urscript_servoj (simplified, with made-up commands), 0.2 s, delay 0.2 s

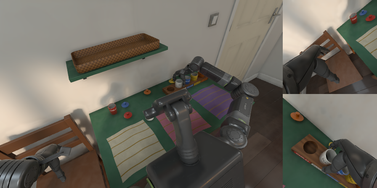R joints 122 70 -75 95 81 -76 21, 626 -392 813, 0 0 -100, 100 9 0, 72, tips 15 3 125, 24 90 126, 6 91 125, -10 41 66, -21 39 59. L joints 151 93 -68 121 101 -108 30, 384 411 923, 0 0 -100, -100 0 0, 96, tips 15 12 123, 21 -106 124, 4 -106 125, -13 -107 122, -28 -104 102. Torso joints 42. Base. Camera 46 190 1416, 69 -30 -66, -48 -87 -10
right: servoj([2.1352, 1.2215, -1.3154, 1.6657, 1.4164, -1.3261, 0.3600])
right: rq_move(63)
right: set_thumb([0.015, 0.003, 0.125])
right: set_index([0.024, 0.090, 0.126])
right: set_middle([0.006, 0.091, 0.125])
right: set_ring([-0.010, 0.041, 0.066])
right: set_little([-0.021, 0.039, 0.059])
left: servoj([2.6433, 1.6167, -1.1898, 2.1042, 1.7632, -1.8821, 0.5196])
left: rq_move(0)
left: set_thumb([0.015, 0.012, 0.123])
left: set_index([0.021, -0.106, 0.124])
left: set_middle([0.004, -0.106, 0.125])
left: set_ring([-0.013, -0.107, 0.122])
left: set_little([-0.028, -0.104, 0.102])
set_torso([0.042])
set_base([0.000, 0.000, 0.0000])

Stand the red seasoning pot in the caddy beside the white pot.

right: servoj([2.1997, 1.1687, -1.2723, 1.6099, 1.4403, -1.4260, 0.3387])
right: rq_move(54)
right: set_thumb([0.015, 0.002, 0.125])
right: set_index([0.024, 0.092, 0.126])
right: set_middle([0.006, 0.093, 0.125])
right: set_ring([-0.010, 0.040, 0.066])
set_base([0.000, 0.000, 0.0002])
